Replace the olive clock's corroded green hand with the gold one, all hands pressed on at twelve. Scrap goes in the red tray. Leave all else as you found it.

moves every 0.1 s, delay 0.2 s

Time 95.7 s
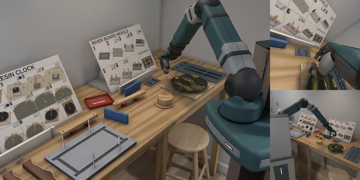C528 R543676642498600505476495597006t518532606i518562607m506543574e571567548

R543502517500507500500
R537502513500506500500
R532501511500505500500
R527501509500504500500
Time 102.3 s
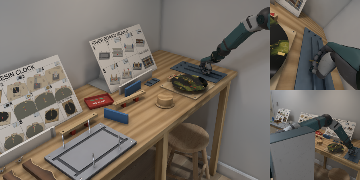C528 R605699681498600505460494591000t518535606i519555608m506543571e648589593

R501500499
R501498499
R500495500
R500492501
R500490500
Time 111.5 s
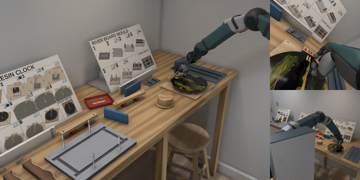C528 R565692659497600505438494578008t517530606i518564608m507543574e631587582

R502498502
R502493503500501500500
R503489501t500505500i500495500
R507490493
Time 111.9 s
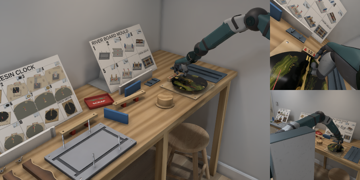C528 R565691659497600505438494578008t517530606i518564608m507543574e631587582

R511494485
R515496478i500498500
R517496475t500497500
R518496475t500499500i500498499m500500498
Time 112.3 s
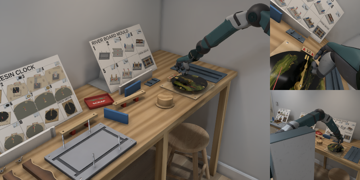C528 R568688657496600505438494578002t517535606i518559608m507543574e632581581

R516497477t500499500i500499499m500500501
R513499481t500501499i500498499m500500499
R510501485t501500500i500499500m500500501
R506504491t500501500i500498500m500500499
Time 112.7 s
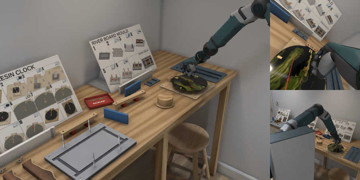C528 R575686647496600505438494578002t517534606i518558607m507543573e635571577

R502506496t500500501i500501501m500500501
Rt500502501
R500502500500500500500
Rt500501500
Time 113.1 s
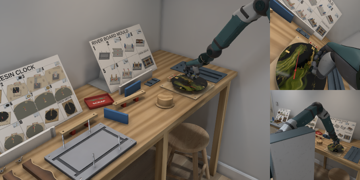C528 R577688643496600505438494578001t518534606i519557607m507543573e635569576

R500500500
hold
R500503500
R500505500
R500506500
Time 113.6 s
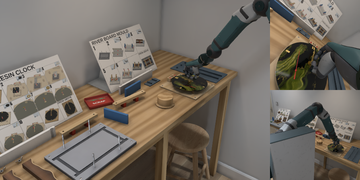C528 R577688643496600505438494578000t518536607i519558608m507543574e635569576

R500506500
R500506500
R500506500
R500508500
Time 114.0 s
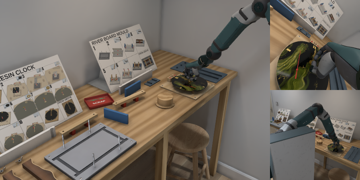C528 R577690643496600505438494578000t518536606i519558608m507543574e634571577

R500510500
R500512500
R499501501500500500500
R500501500t500500501i500499500
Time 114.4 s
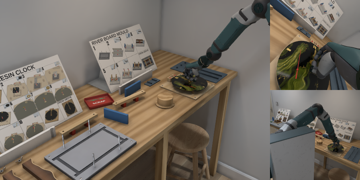C528 R577691643496600505438494578000t518535605i519558607m507543574e634572577

Rt500501500m500500498
Rm500500497
R500501500i500499500m500500497
Rm500500497
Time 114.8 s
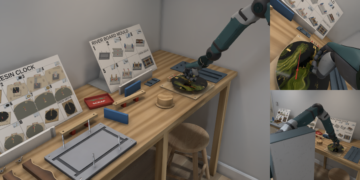C528 R577691643496600505438494578000t518536605i519557607m507543573e634571577

hold
R501494500499500499500
R501486500t500498501i499502500m500500502
R509479503500501499500t500497501i499504500m499500504
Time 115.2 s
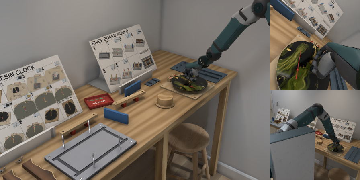C528 R577691643496600505438494578000t518537605i519557607m507543569e634571577

R520479507500503499500t500496501i499504501m499500505
R535484512500506500500m500500502
R546492516500508500500m500500501
R553498518500510500500
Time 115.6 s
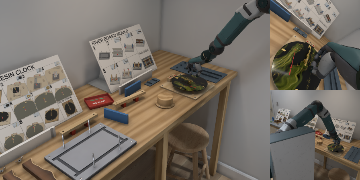C528 R583683645497600504440495580003t518533606i518560608m506543574e638566576

R554500519500510500500
R550500517499509499500
R546499516500508499500
R540499514500508500500
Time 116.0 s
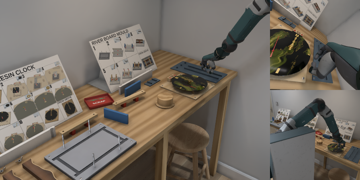C528 R603682652497600505452495587004t518533606i518561608m506543574e647562578

R535500512500507500500
R528500510500505500500
R523500508500504499500
R515500505
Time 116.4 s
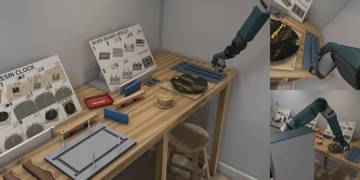C528 R619682657498600505461495592004t518533606i518561608m506543574e654560581

R507500502500501500500
hold
hold
B501500499
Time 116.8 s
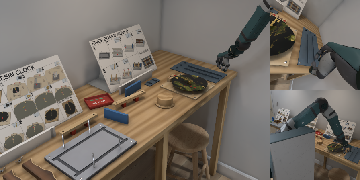C528 R623682659498600505464495593004t518533606i518561608m506543574e657560582

B506500497
B516500493
B527500488
B537499484
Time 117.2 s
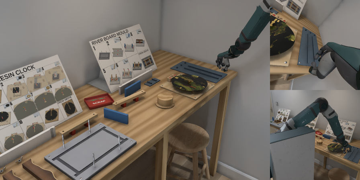C528 R623682659498600505465495593004t518533606i518561608m506543574e656560581

B545499479
R501499501 B553499477
B560499474
B565498471
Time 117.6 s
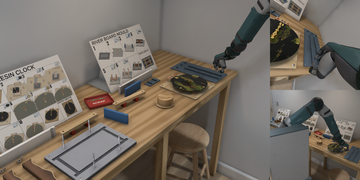C528 R617682653499600505469495595004t518533606i518561608m506543574e647560575

B569498469
B572498469
B573498468
R500500499500500500500 B571498468
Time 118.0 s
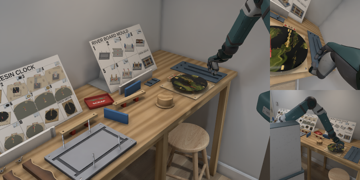C528 R605682644499600505477495597004t518533606i518561608m506543574e630560564

B569498469
B566498471
B561498473
B554499477
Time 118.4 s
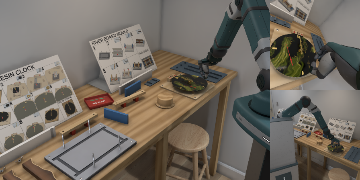C528 R592682635500600505486495599004t518533606i518561608m506543574e609560554

B545499481
R501501501 B536499484
R500500501 B527499488
B517500494
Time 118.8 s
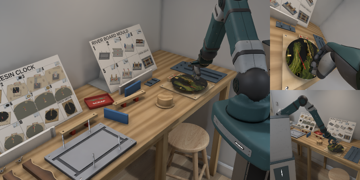C528 R581682630500600505493495600004t518533606i518561608m506543574e592560547

R500500500
hold
hold
hold
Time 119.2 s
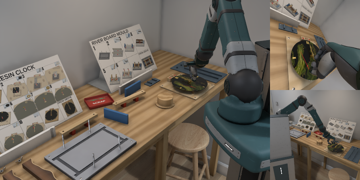C528 R578682628500600505494495600004t518533606i518561608m506543574e586560545

hold
hold
hold
hold
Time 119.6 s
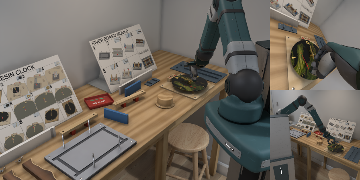C528 R578682629500600505494495600004t518533606i518561608m506543574e586560545

hold
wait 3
R501509500
R501518500501501500500
R502522501
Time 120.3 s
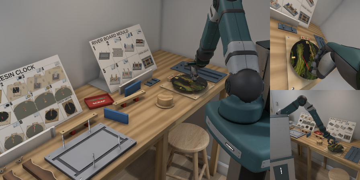C528 R578682629500600505495495600004t518533606i518561608m506543574e586560545

R502520501502501500500
R501517500
R500513499
R500509500500500500500
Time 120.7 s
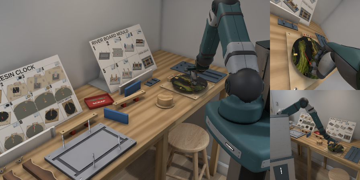C528 R579689629500600506495494600004t518533606i518561608m506543574e586565549

R500507500
R500504500
R500502500
hold
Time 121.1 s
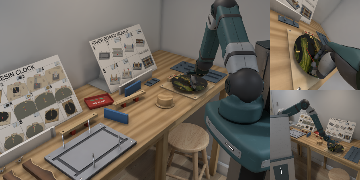C528 R579694629500600506496494600004t518533606i518561608m506543574e586568551

R500502500t500505501i501495500
hold
Ri501495500
Ri500495500
Ri500495500
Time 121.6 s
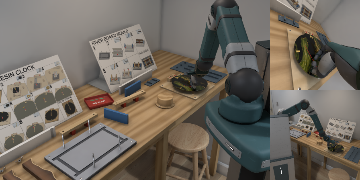C528 R579694629500600507496493600000t517536606i519557608m506543574e586569551

Rt500501500
Rt500499499i500499499
Rt500500498i500498498m500500497
hold
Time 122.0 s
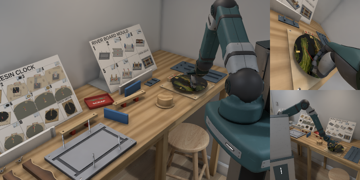C528 R579694629500600507496493600000t517537607i519554608m506543574e586569551

Rt501502499i501497499m500500497
Rt501503500m500500497
hold
Rt500502500m500500497
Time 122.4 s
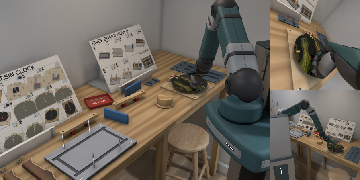C528 R579694629500600507496493600000t517536605i519553607m506543571e586569551

hold
R500501500
R500499500i500497499m500501499
R500496500
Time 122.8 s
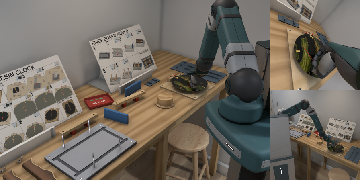C528 R579694629500600507496493600000t518537606i520553608m506543567e586569551

R500493500
R500487500t500503499
R500482501
R500481507
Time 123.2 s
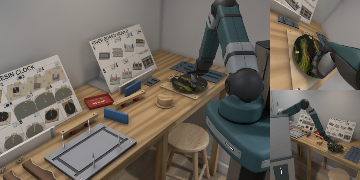C528 R579692629500600507496493600000t518537606i519553608m506544567e586568550

R499484514
R498491521
R497497525499500500500i500498499
R498501525m500500501
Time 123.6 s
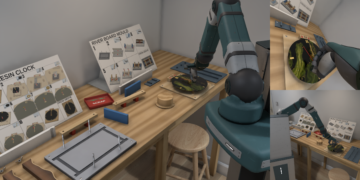C528 R579685633500600507496493600000t517537606i519553608m506544567e586564548

R498502521
R499503513
R499505506
hold
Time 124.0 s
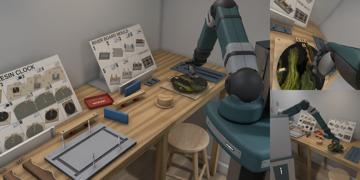C528 R578686642499600505495495600000t517537606i519553608m506544567e586569551

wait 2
R500500500
hold
R500501500
R499502500
R499504500
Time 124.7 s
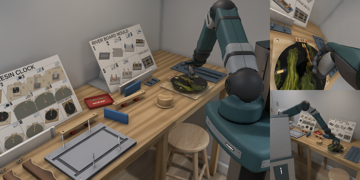C528 R577687643499600506495494600000t517537606i519553608m506544567e586571552

R499504500
R500504500
R500504500
R500504500
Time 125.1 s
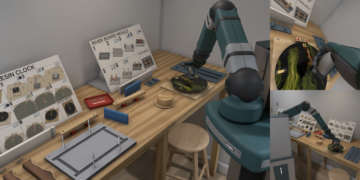C528 R577688643499600506495494600000t517537606i519553608m506544567e586572552

hold
R500501500
hold
Rt500501499i500499499
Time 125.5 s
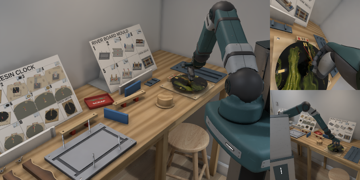C528 R577690643499600506495494600000t517537606i519553608m506544567e586573553

Rt500500501i500499500
Rt500498500i500502500
Rt500495500i499505500
Rt500492501i499511500m500500502
Rt500495501i499509500
Rt500498500m500500502
